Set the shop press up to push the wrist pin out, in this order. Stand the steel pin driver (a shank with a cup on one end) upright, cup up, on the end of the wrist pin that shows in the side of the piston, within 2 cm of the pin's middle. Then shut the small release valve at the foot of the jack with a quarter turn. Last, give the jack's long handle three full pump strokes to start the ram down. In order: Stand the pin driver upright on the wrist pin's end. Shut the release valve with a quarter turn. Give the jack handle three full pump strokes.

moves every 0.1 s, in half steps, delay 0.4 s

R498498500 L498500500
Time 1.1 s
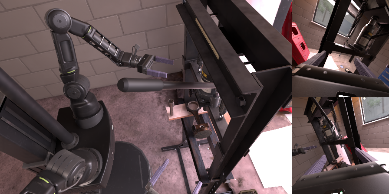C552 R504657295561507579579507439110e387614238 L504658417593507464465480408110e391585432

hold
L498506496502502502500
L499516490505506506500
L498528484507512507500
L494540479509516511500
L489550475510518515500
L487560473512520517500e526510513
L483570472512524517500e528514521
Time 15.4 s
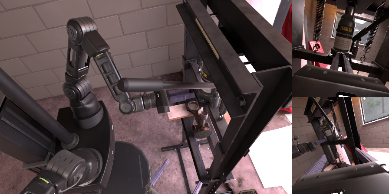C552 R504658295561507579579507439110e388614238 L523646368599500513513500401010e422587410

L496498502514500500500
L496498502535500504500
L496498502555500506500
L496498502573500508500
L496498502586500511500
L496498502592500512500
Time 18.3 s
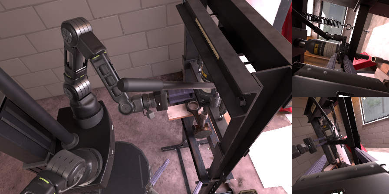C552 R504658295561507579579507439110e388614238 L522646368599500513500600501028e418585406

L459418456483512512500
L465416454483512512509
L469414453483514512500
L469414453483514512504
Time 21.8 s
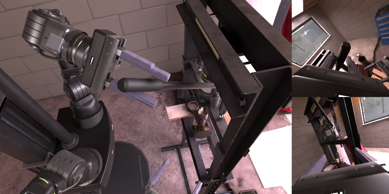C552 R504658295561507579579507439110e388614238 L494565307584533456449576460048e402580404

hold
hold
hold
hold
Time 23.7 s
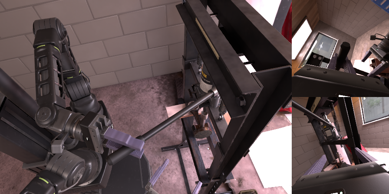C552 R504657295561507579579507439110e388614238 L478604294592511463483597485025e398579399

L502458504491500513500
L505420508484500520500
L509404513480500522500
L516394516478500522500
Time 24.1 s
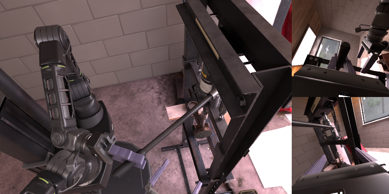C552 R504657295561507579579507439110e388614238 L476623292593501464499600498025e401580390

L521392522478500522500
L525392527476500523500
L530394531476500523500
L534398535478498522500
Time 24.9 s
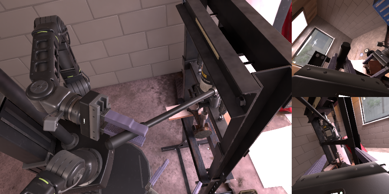C552 R504657295561507579579507439110e388614238 L482591296590520461469592477025e397579405

L532446533485498512500
L505486511496498500500
L481526490505498489500
L463558476514500480500
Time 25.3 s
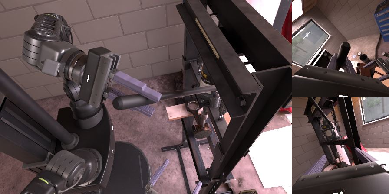C552 R504657295561507579579507439110e388614238 L492569304584532457451579463025e400579404

L456576469518500478500
L458588466522500478500
L460594468522500478500
L465596474522500478500
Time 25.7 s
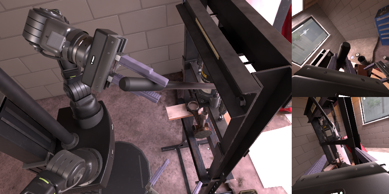C552 R504657295561507579579507439110e388614238 L493566306584532457450577459024e401580404

L469598475522500478500
L474600481522500478500
L478602484522500478500
L485602488522500479500
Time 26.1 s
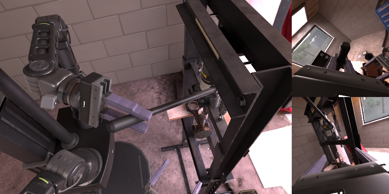C552 R504657295561507579579507439110e388614238 L484584299589521461466589471025e397579406

L489598493520500480500e514506448
L494584497516500482500
L496566498515500486500
L498538500
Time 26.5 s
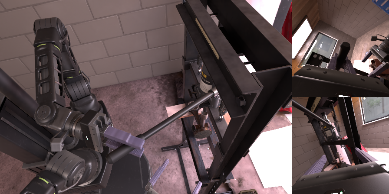C552 R504657295561507579579507439110e388614238 L478606294592510463484598485025e398579400

hold
hold
hold
L500472504495500507500
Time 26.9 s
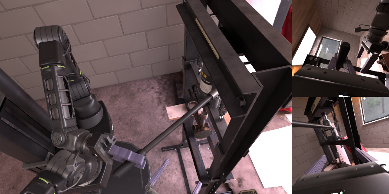C552 R504657295561507579579507439110e388614238 L476624292593500464499600498024e401581389

L503442506489500513500
L505416510484500518500
L509404513480500520500
L516394516478500522500
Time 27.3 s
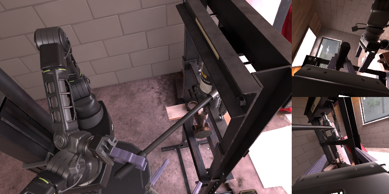C552 R504658295561507579579507439110e388614238 L476626292593500464499600500024e402581388

L521392522478500522500
L525394525478500522500
L529396529478498522500
L536400534476498523500
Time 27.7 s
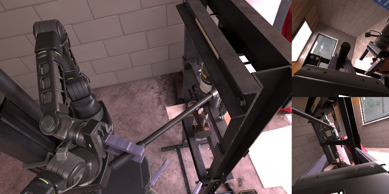C552 R504657295561507579579507439110e387614238 L478608293592511463483598488024e398579398

L538402538476500523500
L543408542478500522500
L545414543478498522500
L541428540482498518500
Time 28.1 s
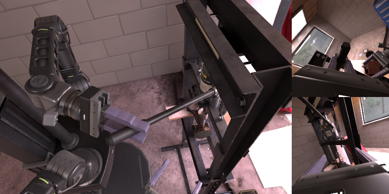C552 R504657295561507579579507439110e388614238 L484586298589523461465590473025e397579405

L532448533485500512500
L505488511496498500500
L481528490507498489500
L463558474514498480500
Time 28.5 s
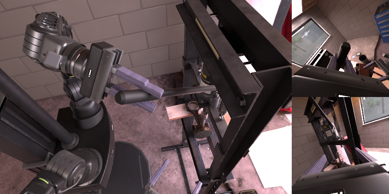C552 R504657295561507579579507439110e387614238 L493568305584533457449577461025e400580405

L458576468518500478500
L456590467522500478500
L460594468524500479500
L465598472524500479500
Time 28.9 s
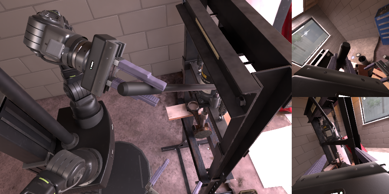C552 R504657295561507579579507439110e388614238 L492568305585531457452578460025e401580405

L469600477522500478500
L474600481522500478500
L478602484522500478500
L485602490522500478500e511504453
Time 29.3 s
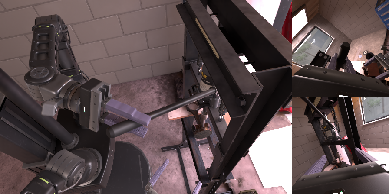C552 R504657295561507579579507439110e388614238 L483587298590520461468591473025e397579406

L489598493520498480500
L494584497516498482500
L498562500513500489500
L500512502504500500500
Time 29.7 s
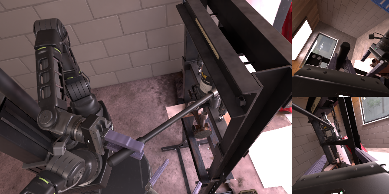C552 R504657295561507579579507439110e388614238 L477609293592508463486598488025e398579400

L502460504493500511500
L505420510484500520500
L509402513480500522500
L516394516478500522500
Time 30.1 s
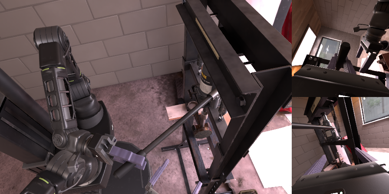C552 R504658295561507579579507439110e388614238 L476625292593501464498600498025e401581389

L521394522478500522500
L525394525478500522500
L530394531476498523500
L534398535476498523500
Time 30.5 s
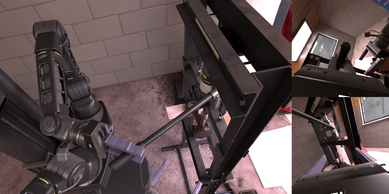C552 R504657295561507579579507439110e387614238 L478608293592511463483598488025e398579398

L538402538478500522500
L543406542478500522500
L545412543478498521500
L541426540482498518500
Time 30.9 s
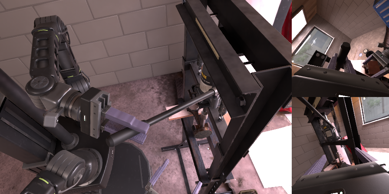C552 R504657295561507579579507439110e387614238 L484587298589523461465590473025e396579405

L534444535485500514500
L519466522491498507500
L507486511494498501500
L501494508
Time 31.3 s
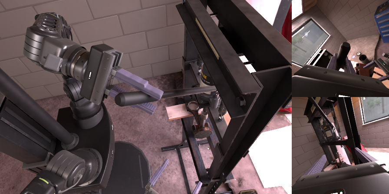C552 R504657295561507579579507439110e387614238 L493569305584533457450577461025e400580405

hold
L501496506500500498540
L501496506500500500540
L501496506498500500540
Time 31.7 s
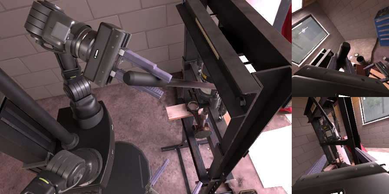C552 R504658295561507579579507439110e387614238 L496563308582535455446573457024e403580403

L500498504500500498540
L498498502500500498536
L498500502
hold
hold
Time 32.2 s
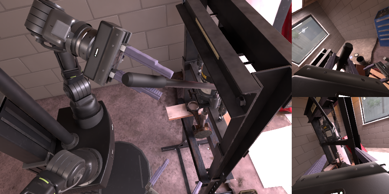C552 R504657295561507579579507439110e388614238 L496563308582535455446573457036e403580403

L496498502
L485494508
L470488517
L445476530
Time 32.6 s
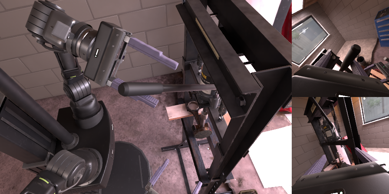C552 R504658295561507579579507439110e388614238 L496563308583534455447573457076e403580404

L424468541
L416466545
L420466545
L439474535
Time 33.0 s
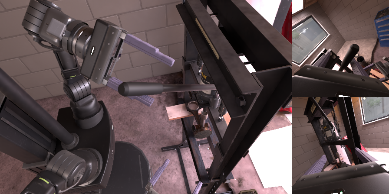C552 R504658295561507579579507439110e388614238 L493562310583534455447573457076e401580405

L462486520
L483494510
hold
hold
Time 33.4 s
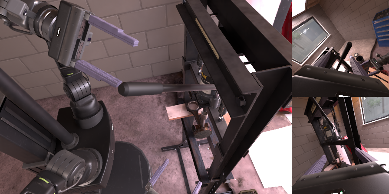C552 R504657295561507579579507439110e388614238 L476555319583533455447573457076e392580414

hold
hold
hold
L499498506
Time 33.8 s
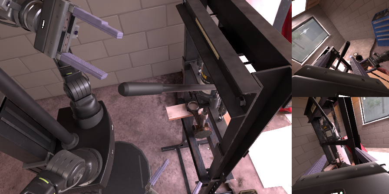C552 R504657295561507579579507439110e388614238 L471553322583534455447573457076e390580415

hold
hold
hold
hold
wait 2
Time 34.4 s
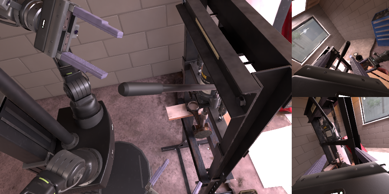C552 R504657295561507579579507439110e388614238 L471553322583534455447573457076e390580416

hold
hold
hold
hold
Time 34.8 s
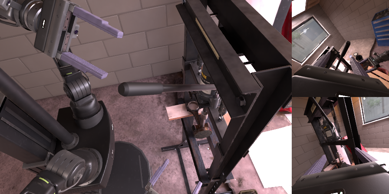C552 R504657295561507579579507439110e388614238 L471553322583534455447573457076e390580416

hold
hold
hold
hold
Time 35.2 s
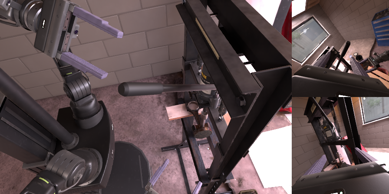C552 R504657295561507579579507439110e388614238 L471553322583534455447573457076e390580416

done
